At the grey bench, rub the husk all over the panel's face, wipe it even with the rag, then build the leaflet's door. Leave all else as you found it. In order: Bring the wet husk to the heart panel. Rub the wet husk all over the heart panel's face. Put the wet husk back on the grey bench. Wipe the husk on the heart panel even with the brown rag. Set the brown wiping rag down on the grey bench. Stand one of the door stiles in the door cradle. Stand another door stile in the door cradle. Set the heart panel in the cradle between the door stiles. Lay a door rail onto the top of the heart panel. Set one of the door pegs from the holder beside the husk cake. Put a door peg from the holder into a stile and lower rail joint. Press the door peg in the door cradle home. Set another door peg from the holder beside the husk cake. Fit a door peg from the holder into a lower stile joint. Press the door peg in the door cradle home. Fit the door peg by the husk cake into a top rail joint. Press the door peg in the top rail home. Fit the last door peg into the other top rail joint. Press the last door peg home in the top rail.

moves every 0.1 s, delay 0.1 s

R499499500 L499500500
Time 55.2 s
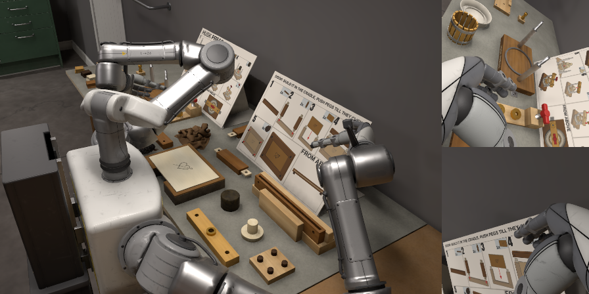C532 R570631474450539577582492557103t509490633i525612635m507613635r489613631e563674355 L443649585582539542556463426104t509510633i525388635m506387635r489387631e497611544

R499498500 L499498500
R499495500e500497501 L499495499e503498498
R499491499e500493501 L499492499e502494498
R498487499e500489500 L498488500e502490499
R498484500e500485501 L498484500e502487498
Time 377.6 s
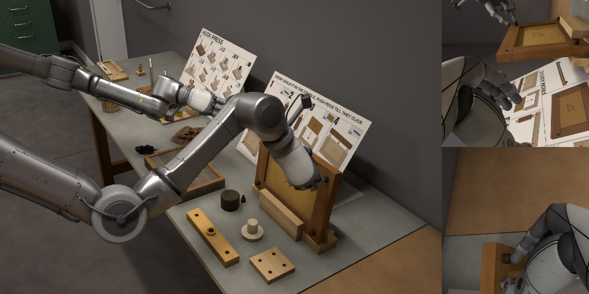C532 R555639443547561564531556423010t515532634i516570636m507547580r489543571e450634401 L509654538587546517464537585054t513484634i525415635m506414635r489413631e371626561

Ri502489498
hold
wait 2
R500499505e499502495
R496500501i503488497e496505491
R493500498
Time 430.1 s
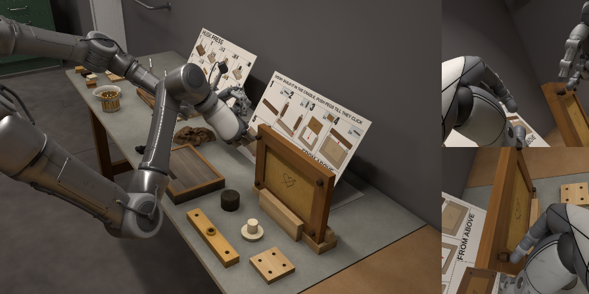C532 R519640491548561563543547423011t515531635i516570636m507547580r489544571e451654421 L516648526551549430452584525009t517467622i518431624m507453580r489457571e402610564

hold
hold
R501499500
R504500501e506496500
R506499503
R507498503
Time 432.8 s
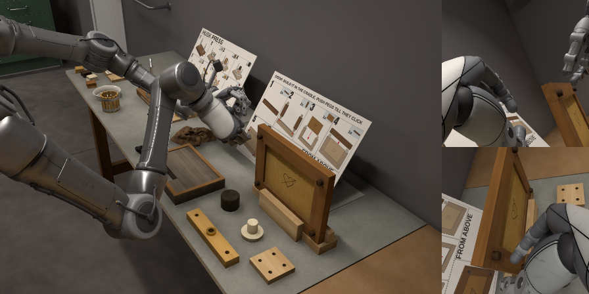C532 R514638489548560564543547423010t515531635i516569635m507547580r489544571e450655421 L516648526551549430452584525009t517467622i518431624m507453580r489457571e402610564

hold
hold
R486502484494496490500t500499500i500502500e498508474 L480489497t500502500i500499500
R472504470489492480500t499495499i499506500e487519453 L461479494t499505500i499496500
R466504465487490477500t499492499i500509500e472525452 L451474493t499508500i499492500
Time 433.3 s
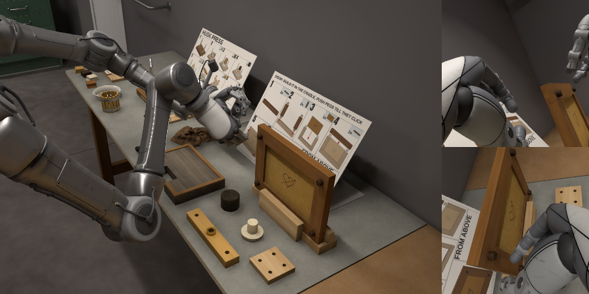C532 R511639485552559562550538422012t515531635i517570635m507547580r489544571e448658411 L512646525551550430452584525011t517468622i518430624m507453580r489457571e393607572

R468505466485489477500t499490500i500510500e463525457 L449477493t499510500i499490499
R472506469483489478500t498489500i500511500e468518452 L450484495t498511501i499490501
R475506470482489480500t498489500i499510500 L451489496t498511505i499490505
R476505470482488481500i500507500 L450490495t498509505i499492506
R475505470482486482500 L449490495
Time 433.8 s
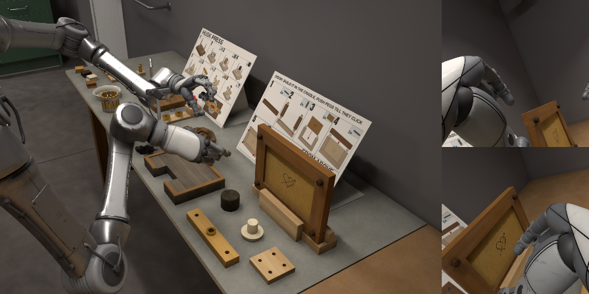C532 R496641468562555556571491431035t513515634i516587635m507547580r489544571e435665383 L485637523552550431452584525035t514484626i516414628m507453580r489457571e367604586

R474504470481486483500t500499500e502484434 L448489495
R475504471480486483500e505478435 L452490495t500502500
R477504472480486484500e504472437 L470494496t500500501
R479504474482486486500e503469443
R487503483488491491500 L499500499t500499500
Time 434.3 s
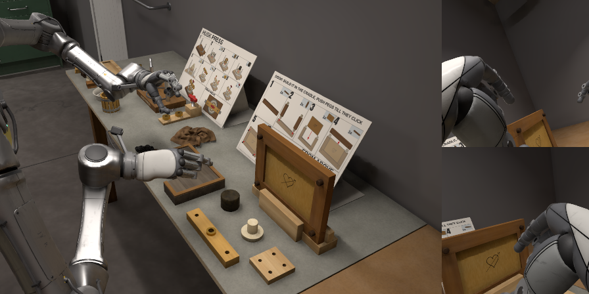C532 R483643452565554553576447461038t512513634i516589635m507547580r489544571e436654350 L464633521552550430452584525039t513488628i516411630m507453580r489457571e350602590

hold
hold
R498499500500499500500
hold
hold
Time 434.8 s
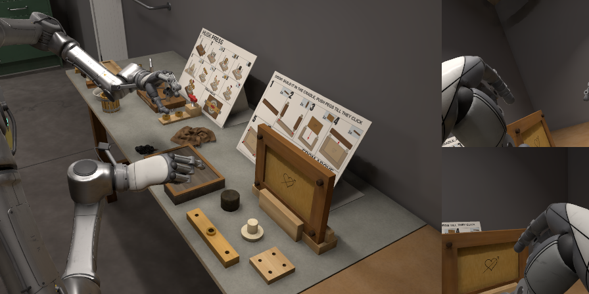C532 R481644450565555553575441470038t512513634i516589635m507547580r489544571e436651346 L464633521551549430452584524039t513487628i516411630m507453580r489457571e350602590

R500500499
hold
L500499500
L500499500
L500500499
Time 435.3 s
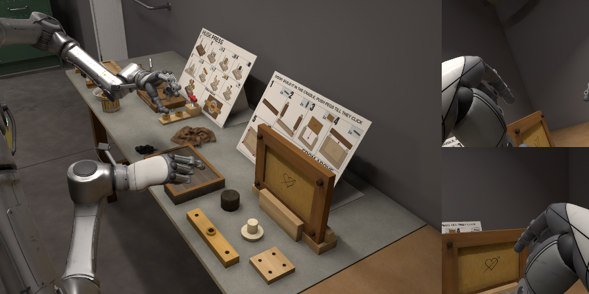C532 R481644450565555553575441470038t512513634i516589635m507547580r489544571e436651346 L464633521551549430452584525039t513487628i516411630m507453580r489457571e351602590

hold
L499499499
hold
hold
hold
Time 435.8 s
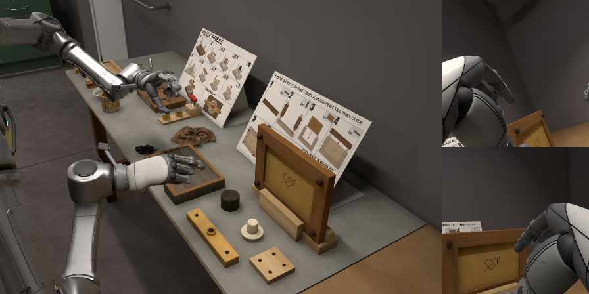C532 R481644450565555553575441470038t512513634i516589635m507547580r489544571e436651346 L464633521551549430452584525039t513487628i516411630m507453580r489457571e351602590

hold
hold
hold
hold
hold
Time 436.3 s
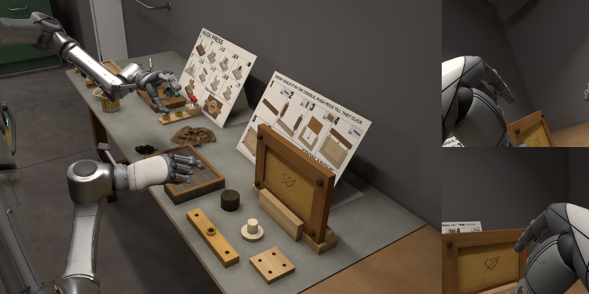C532 R481644450565555553575441470038t512513634i516589635m507547580r489544571e436651346 L464633521551549430452584525039t513487628i516411630m507453580r489457571e351602590

done
